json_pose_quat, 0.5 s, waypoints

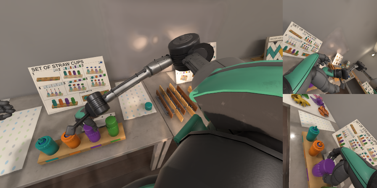R 435 -88 138, 0 0 -100, 95 31 0, 53, tips 14 12 124, 24 79 125, 6 80 124, -10 41 61, -21 39 55. L 453 96 364, -60 -80 -6, -80 60 2, 82, tips 15 2 124, 21 -95 125, 4 -95 125, -12 -96 122, -27 -93 108. Base. Head -44 42. Camera 67 -58 612, 52 -52 -68, -70 -72 1
{"right": {"position": [0.435, -0.088, 0.138], "rotation": [0.002, -0.586, -0.810, 0.001], "gripper": 0.053, "thumb": [0.014, 0.012, 0.124], "index": [0.024, 0.079, 0.125], "middle": [0.006, 0.080, 0.124], "ring": [-0.010, 0.041, 0.061], "little": [-0.021, 0.039, 0.055]}, "left": {"position": [0.453, 0.096, 0.364], "rotation": [0.616, 0.332, -0.647, 0.303], "gripper": 0.082, "thumb": [0.015, 0.002, 0.124], "index": [0.021, -0.095, 0.125], "middle": [0.004, -0.095, 0.125], "ring": [-0.012, -0.096, 0.122], "little": [-0.027, -0.093, 0.108]}, "base": [0.000, 0.000, 0.000], "head": [-0.773, 0.741]}

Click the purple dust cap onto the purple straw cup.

{"right": {"gripper": 0.043, "thumb": [0.016, 0.022, 0.123], "index": [0.023, 0.075, 0.124], "middle": [0.006, 0.076, 0.124], "ring": [-0.010, 0.041, 0.065], "little": [-0.021, 0.039, 0.059]}, "left": {"position": [0.453, 0.097, 0.364], "rotation": [0.615, 0.332, -0.648, 0.303], "middle": [0.004, -0.096, 0.125], "ring": [-0.012, -0.095, 0.122], "little": [-0.028, -0.097, 0.106]}, "head": [-0.771, 0.741]}
